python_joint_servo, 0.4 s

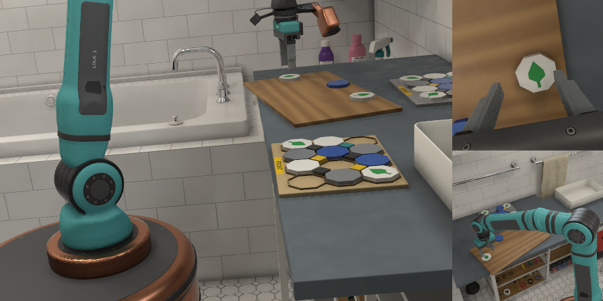R joints -16 6 108 0 66 22, 670 171 60, 0 0 -100, 11 99 0, 65. Camera 16 -1504 415, 24 92 -32, 95 -29 -9
arm.servo_j([-0.274, 0.108, 1.879, -0.003, 1.150, 0.381])
arm.gripper.move(0.065)

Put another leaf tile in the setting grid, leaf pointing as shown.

arm.servo_j([-0.291, 0.128, 1.871, 0.002, 1.137, 0.367])
